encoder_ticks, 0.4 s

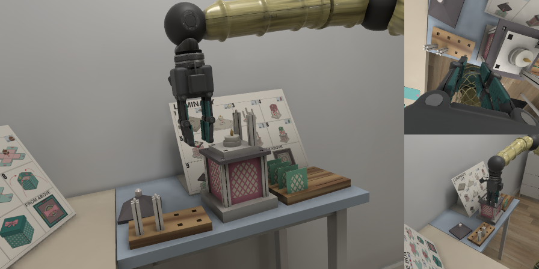R joints 115 13 85 101 115 86 -91, 603 169 212, 0 0 -100, -6 -100 0, 30. Torso joints 495. Camera 29 365 335, 92 -33 -20, -36 -93 -10
3361,2200,3012,3201,3351,3030,1015,30,495

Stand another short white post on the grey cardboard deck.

3332,2096,2989,3139,3325,2988,1069,30,495
